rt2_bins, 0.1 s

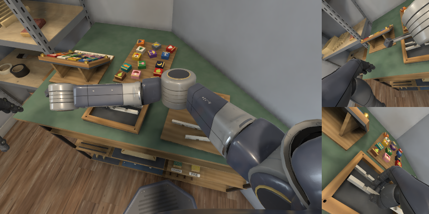R 494 116 57, -3 -9 -100, 88 -47 2, 4, tips 15 36 125, 24 55 126, 6 55 126, -10 42 56, -22 42 51. L 373 342 204, 0 0 -100, -100 0 0, 96, tips 15 12 123, 21 -106 124, 4 -106 125, -13 -107 122, -28 -104 102. Base. Head -13 57. Camera 102 -14 581, 53 -13 -84, -23 -97 0

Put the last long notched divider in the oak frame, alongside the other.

0 129 128 124 128 128 128 255 128 128 128 128 128 128 128 128 128 128 128 128 128 128 128 128 128 128 128 128 128 0 128 128 128 128 128 128 128 128 128 128 128 128 128 128 128 128 128 128 128 128
